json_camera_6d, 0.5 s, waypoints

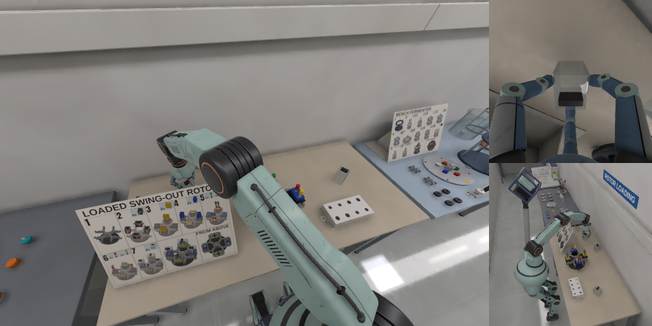R -261 103 765, 0 69 73, 94 -24 23, 58, tips 0 -36 147, 33 19 146, -32 18 146. Base. Camera 683, 0 -69 -73
{"arm": {"position": [-0.261, 0.103, 0.765], "rotation": [-0.331, -0.687, 0.647, 0.944, -0.239, 0.229], "gripper": 0.058, "thumb": [0.000, -0.036, 0.147], "index": [0.033, 0.019, 0.146], "middle": [-0.032, 0.018, 0.146]}, "base": [0.000, 0.000, 0.000]}

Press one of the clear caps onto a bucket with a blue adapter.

{"arm": {"position": [-0.261, 0.105, 0.767], "rotation": [-0.332, -0.688, 0.645, 0.943, -0.239, 0.230], "gripper": 0.039, "thumb": [0.000, -0.028, 0.145], "index": [0.024, 0.013, 0.144], "middle": [-0.023, 0.014, 0.144]}, "base": [0.000, 0.000, 0.000]}
